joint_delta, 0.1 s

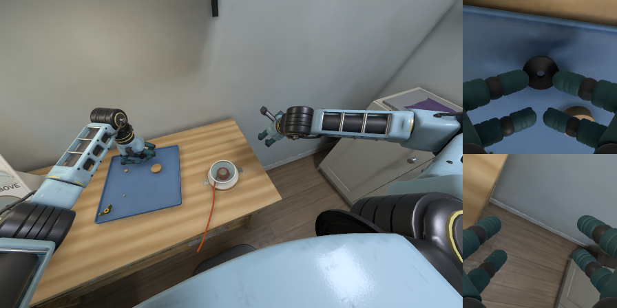R joints 108 84 -123 132 -139 63 -57, 482 -337 111, 62 -16 -76, 34 -82 45, 66, tips 19 -41 126, 19 41 125, -19 41 125, -19 -41 126. L joints 60 18 -51 58 -129 95 -64, 593 180 21, 1 0 -100, -2 -100 0, 18, tips 19 17 109, 19 -16 109, -19 -10 106, -19 11 106. Torso joints 661. Base. Camera 122 -28 552, 56 -22 -80, -36 -93 0

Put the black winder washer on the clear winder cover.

R500500500500500500500501t500500500i500501500m500500500r500500500 L506501502505504511502485t500498499i500504498m500498502r500502502 B500500500
